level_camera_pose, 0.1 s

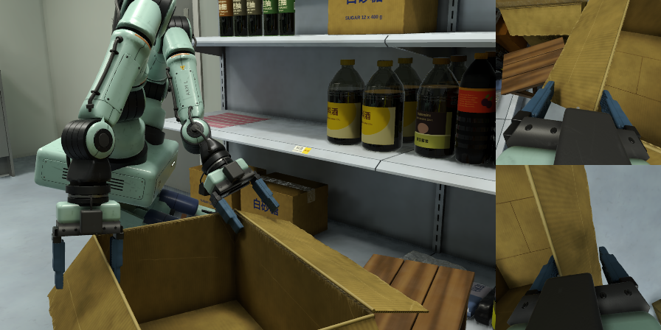R -269 381 775, -4 98 -21, -91 -12 -40, 77. L 7 375 1033, 57 68 -46, -77 23 -60, 89. Camera 949, -1 25 97, 100 2 0
R433595444496598479409488460077 L502594508557568454423523440089

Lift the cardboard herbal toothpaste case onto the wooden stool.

R430595442495597478409486461076 L506594510558568455424524440088
